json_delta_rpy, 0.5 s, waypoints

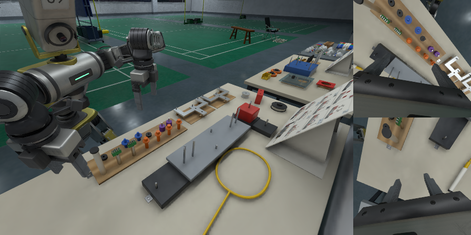R 359 -338 236, -2 11 -99, 99 17 0, 60. L 403 -8 258, 0 0 -100, 0 100 0, 110. Base. Camera 664 -491 559, -23 78 -58, 96 29 1

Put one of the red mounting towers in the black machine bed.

{"right": {"position": {"x": 45.5, "y": -101.0, "z": -36.2}, "rotation": {"roll": 8.9, "pitch": 1.2, "yaw": -37.2}}, "left": {"position": {"x": 0.0, "y": -0.1, "z": 0.0}}}
